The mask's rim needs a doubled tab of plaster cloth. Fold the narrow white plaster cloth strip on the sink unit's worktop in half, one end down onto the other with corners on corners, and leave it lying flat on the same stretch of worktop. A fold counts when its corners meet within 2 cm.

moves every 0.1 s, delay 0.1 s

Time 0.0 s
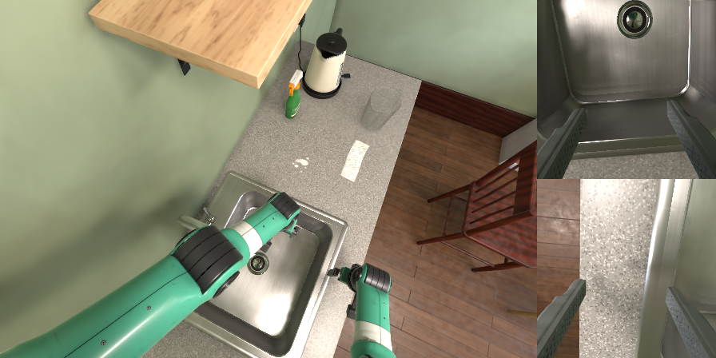C569 R560721247500600500410500543080e541617208 L508703285500600500410500543080e477599255 E525569

hold
B501500497
B504499488
B509499476
B514498464
B517497454
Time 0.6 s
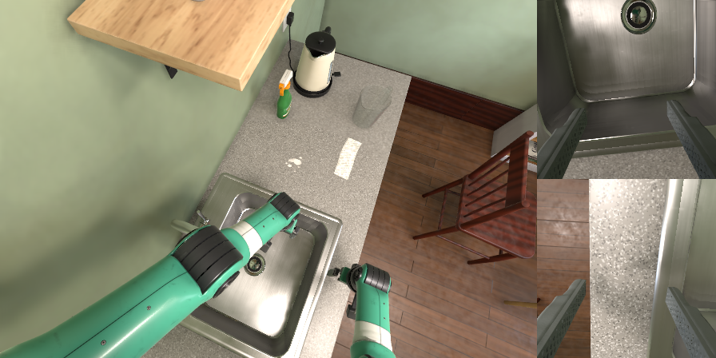C569 R560721247500600500410500543080e541617208 L508703285500600500410500543080e476599254 E525569

B520496445
B523495436
B526495430
B527494426
B528494423
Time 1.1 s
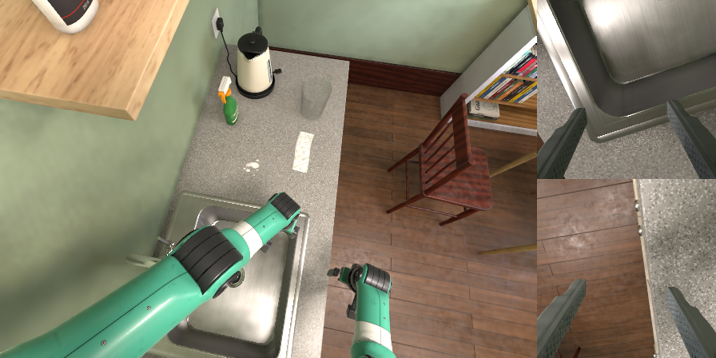C569 R560721247500600500410500543080e540617208 L508703285500600500410500543080e475599253 E525569

B528494422
B528494423
B527495427
B525495432
B523496438
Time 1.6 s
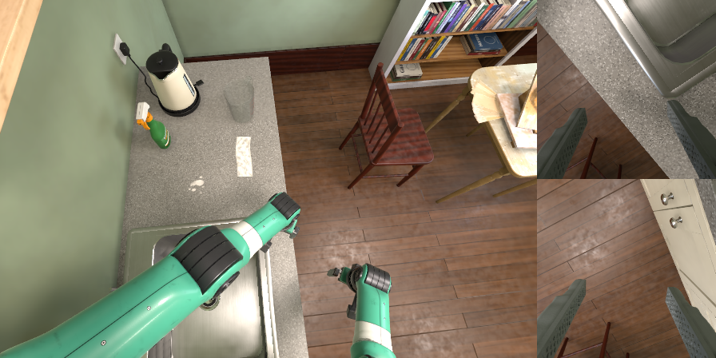C569 R560721248500600500410500543080e540617208 L508703285500600500410500543080e475599253 E525569

B520496446
B516497456
B512498467
B508499478
B504499489
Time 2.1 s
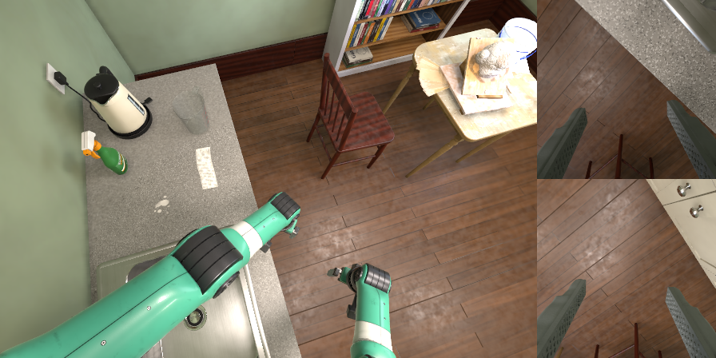C569 R560721247500600500410500543080e541617208 L508703285500600500410500543080e477599254 E525569

B502501492
B506503482
B511506466
B517507452
B521509441
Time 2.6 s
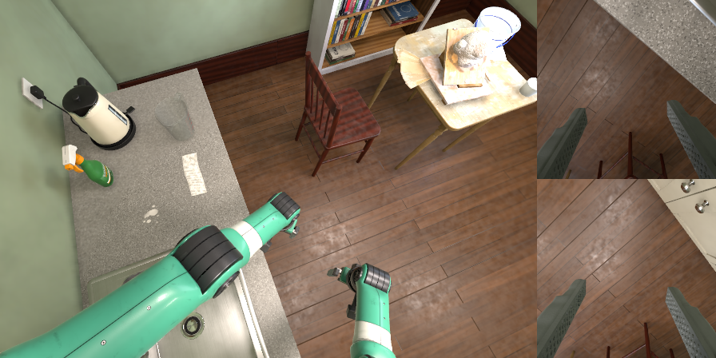C569 R560721247500600500410500543080e541617208 L508703285500600500410500543080e476599254 E525569

B523510433
B524510429
B524510430
B523509434
B520508442
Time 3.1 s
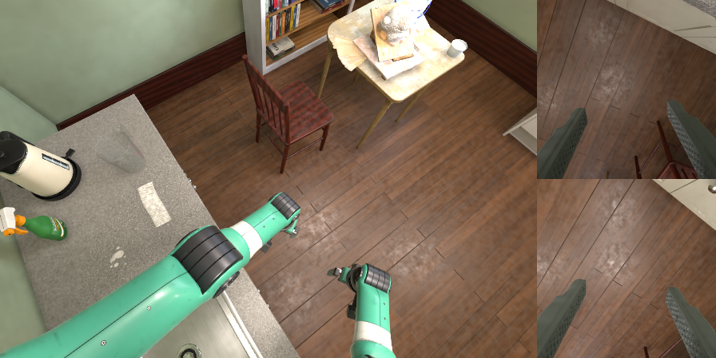C569 R560721248500600500410500543080e541617208 L508703285500600500410500543080e476599253 E525569

B516507453
B511505467
B505502482
hold
hold
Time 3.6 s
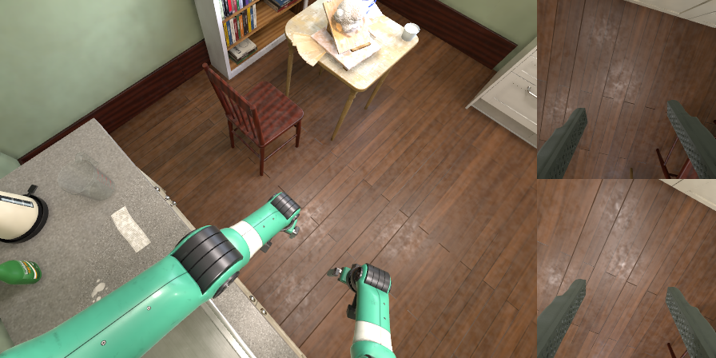C569 R560721247500600500410500543080e541617208 L508703285500600500410500543080e477599255 E525569

hold
hold
hold
E508499
E531495
E564491
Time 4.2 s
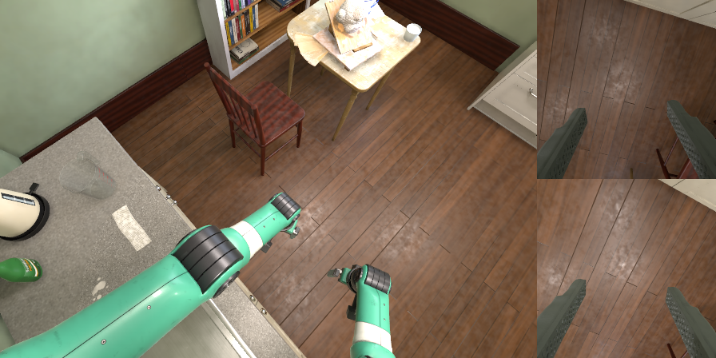C569 R560721246500600500411500545080e541617207 L509703285500600500411500545080e478599255 E526569

E596486
E618483
E625482
E615483
E589487
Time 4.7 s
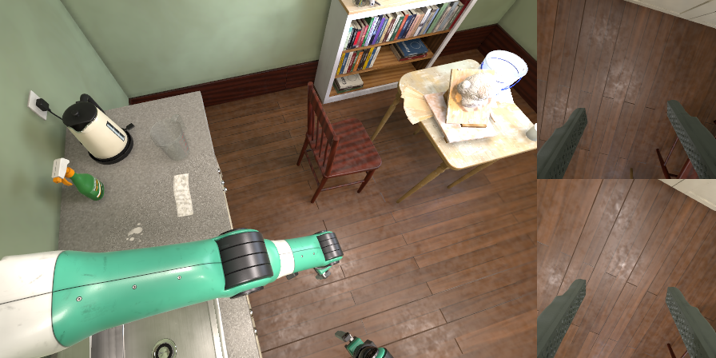C564 R557722212500600500447500585080e521618189 L533705272500600500446500584080e491600262 E557564

E553492
hold
hold
hold
hold
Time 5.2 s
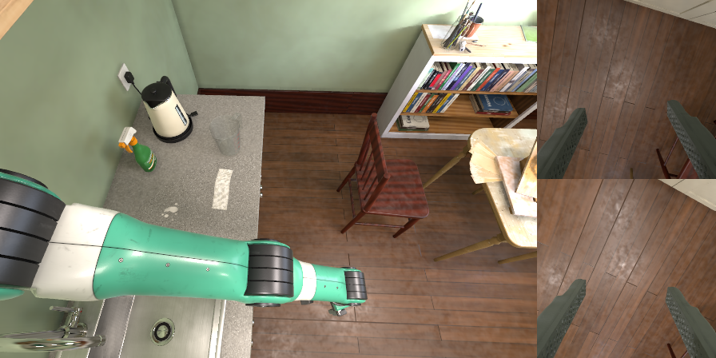C562 R550723199500600500469500595080e509618184 L541705262500600500469500595080e498601263 E571562

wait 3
L502501504501501499500
L506503511502503496500
L512505523504506493500
L519507536507510489500
L523507548511513486500
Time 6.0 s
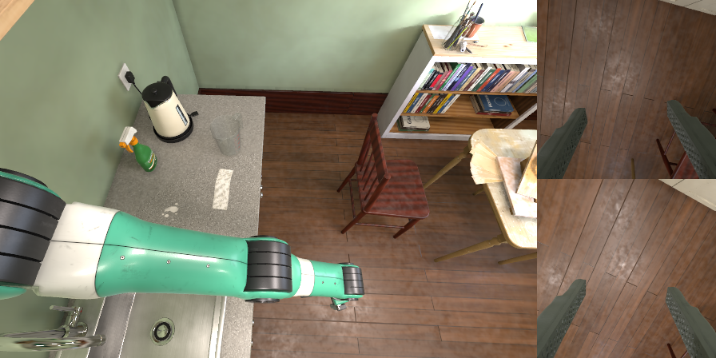C562 R550723198500600500469500595080e509618184 L544706267506600503474498596080e498602264 E571562

L527506559515517483500
L528502570519521481500
L527496578525525480500
L523488583531528479500
L516479584537531480500
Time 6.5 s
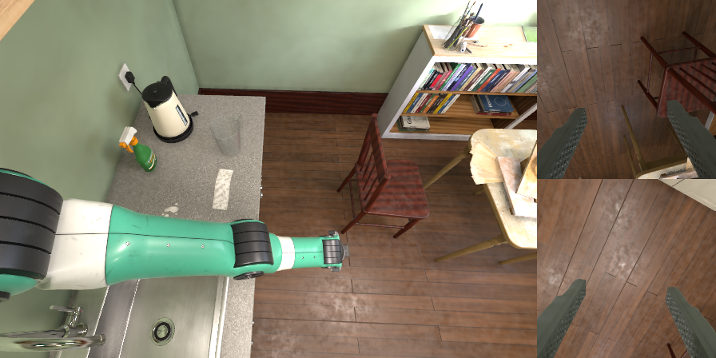C562 R550723199500600500469500595080e509618184 L557707298538590524502474596080e490609274 E571562

L506469581543533483500
L496460572549535487500
L485453558554536490500
L475448543559536494500
L470443527563536497500
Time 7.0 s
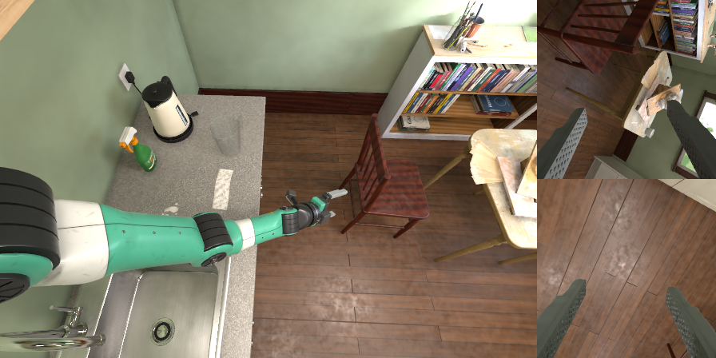C562 R550723199500600500469500595080e509618184 L557691332575550543532415542080e470622281 E571562

L472437517565534500500
L480432515565533501500
L486434519563532504500
L486444524558531509500
L478461529553529515500
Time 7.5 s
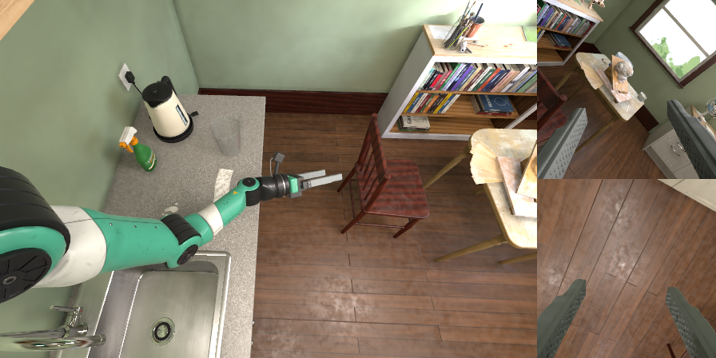C562 R550723198500600500469500595080e509618184 L547662342596514526528430434080e452628282 E571562

L466479535547526520500
L451494542540523525500
L437503547533519530500
L424508550526515534500
L413509550520512535500
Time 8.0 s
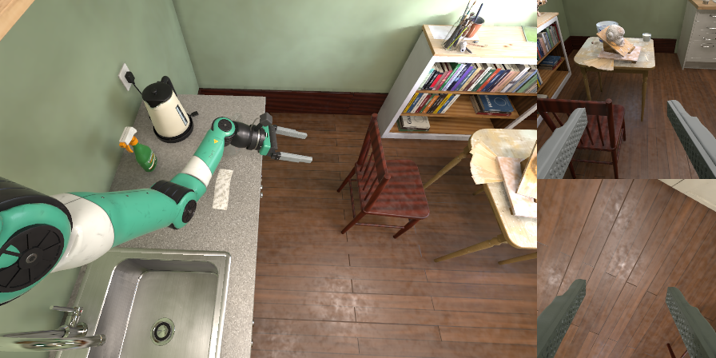C562 R550723199500600500469500595080e509618184 L526656360591540505506497400080e450623299 E571562

L404507546514508535500
L400503540508505534500
L401498532504502531500
L407494524501499528500
L416492516499498524500
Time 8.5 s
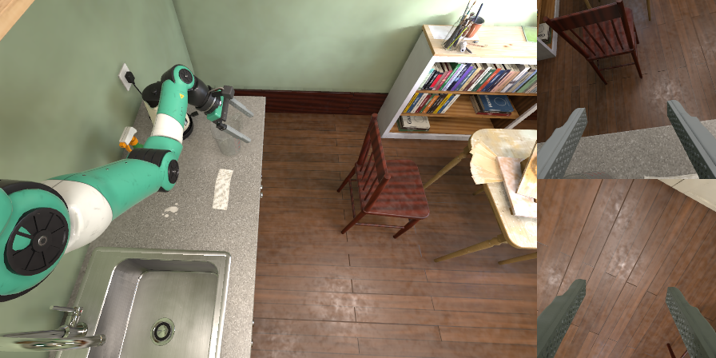C562 R550723199500600500469500595080e509618184 L482657379560580507492514401080e441613315 E571562

L429491509498497520500
L443491505497497516500
L459492502497498512500
L474495501498498508500
L488497500
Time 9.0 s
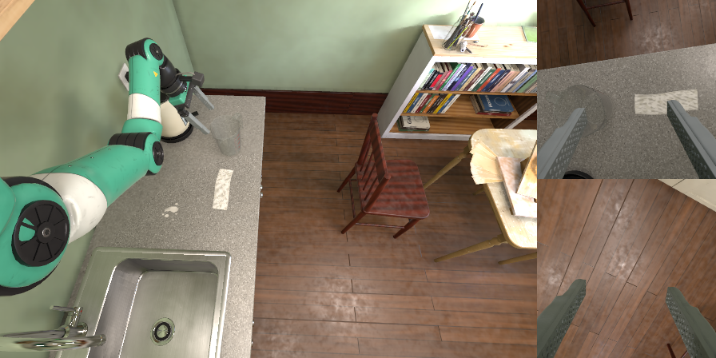C562 R550723199500600500469500595080e509618184 L454653382537593506493509401080e434608321 E571562

hold
hold
hold
R500501500 L500501500
R500504500e500504500 L500504500e500503501
R500508500e499509500 L500508500e500508501
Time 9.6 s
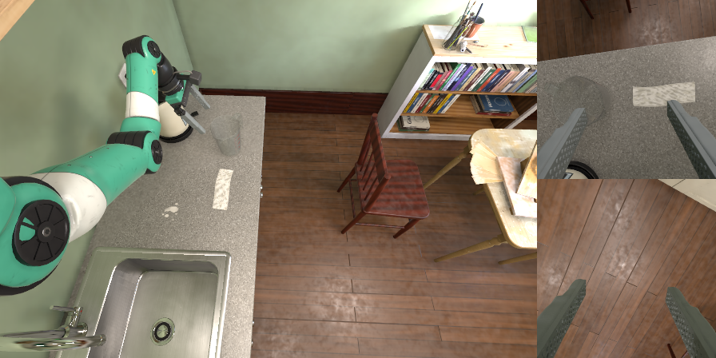C562 R550723198500600500469500595080e509618184 L452653382535594506493509401080e433607321 E571562

R500513500e498515499 L500513500e500513501
R500517500e499518500 L500517500e500517500
R500522500e504518501 L500522500e500521500
R500526500e514512505 L500526500e500523500
R501529500e516511506 L500529500e500524499
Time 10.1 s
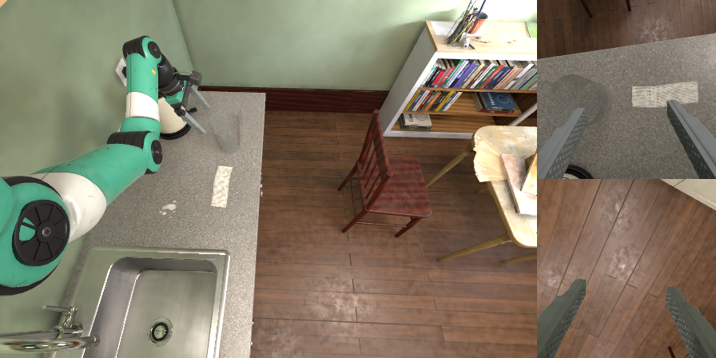C562 R550723198500600500469500595080e510617184 L452654382535594506493509401080e433606321 E571562

R501527500e510517503 L500527500e500525500
R501527500e503523501 L500526500e500526500
R501527501e500525500 L500526500e500525500
R501526501e500526500 L500526500e500525500
R501527500e500526500 L500527500e500525500
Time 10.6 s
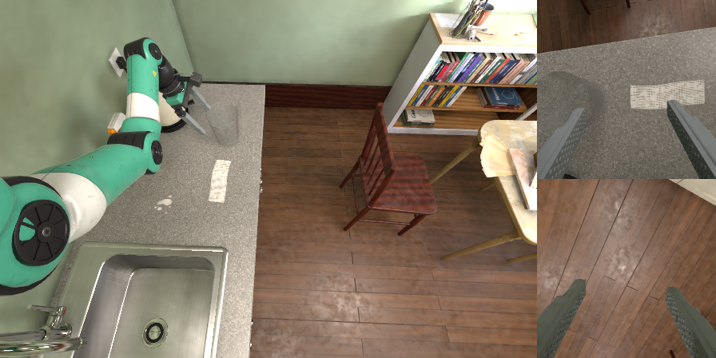C562 R550724198500600500469500595080e514614186 L452654382535594506493509401080e433606321 E571562

R501527500e500525500 L500526500e500525500
R500527500e500525500 L500526500e500525500
R501526500e500526500 L500526500e500525500
R501527500e499526500 L500526500e500525500
R501527500e499526500 L500526500e500525500
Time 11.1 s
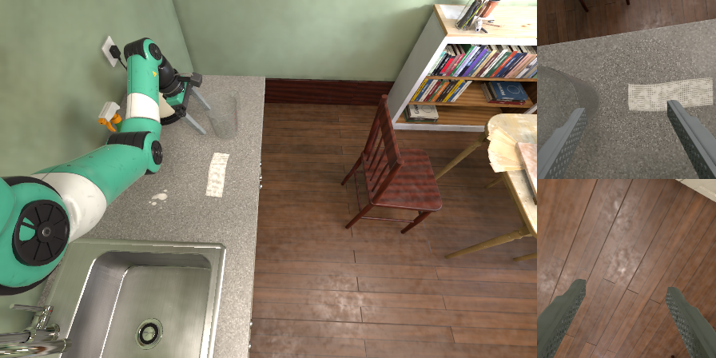C562 R550724198500600500469500595080e514613186 L452655382535594506493509401080e433606321 E571562

R500527501e499526500 L500526500e500525500
R500526501e500526500 L500525500e500525500
R501526500e499526500 L500525500e500525500
R501527500e500525500 L500526500e500525500
R500527500e500526500 L500526500e500525500
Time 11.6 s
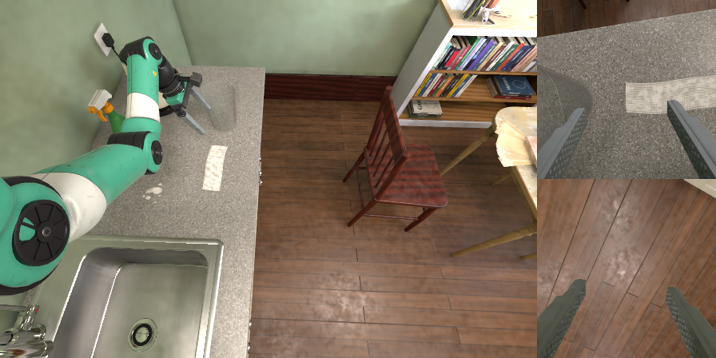C562 R550724198500600500469500595080e514614186 L452654382535594506493509401080e433606321 E571562

R500527500e500526500 L500526500e500525500
R501526500e499526500 L500526500e500525500
R501527500e500526500 L500526500e500525500
R501526500e499526500 L500526500e500525500
R500527500e500526500 L500527500e500526500
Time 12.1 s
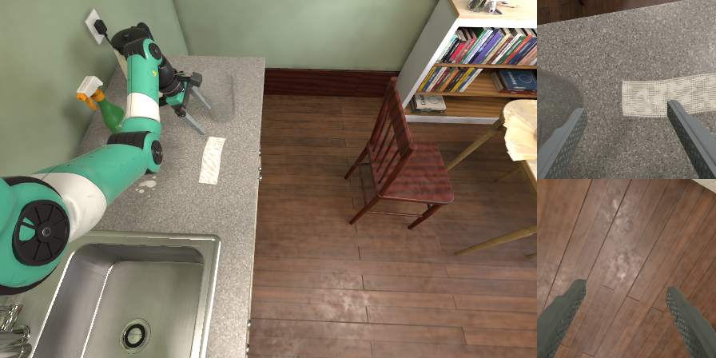C562 R550724198500600500469500595080e514614186 L452654382535594506493509401080e433606321 E571562

R500526500e499526500 L500526500e500525500
R500524500e494530498 L500523500e500525500
R501519501e482539494 L500518500e500523501
R500514500e484531494 L500513500e500517501
R499509500e492517497 L500509500e500510500
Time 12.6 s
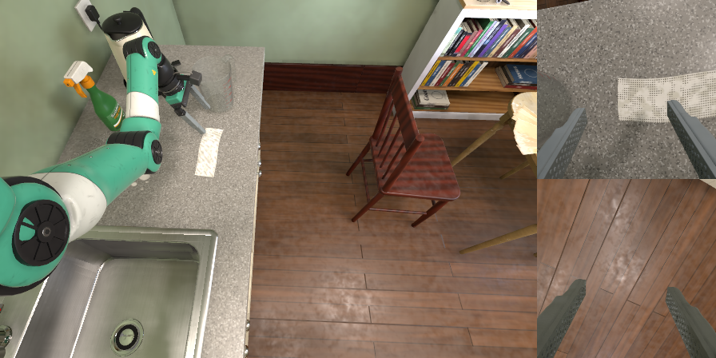C562 R550723199500600500469500595080e511616185 L452653382535594506493509401080e433606321 E571562

Re499504500
hold
hold
L503506500497500501480
L507512501494501502464
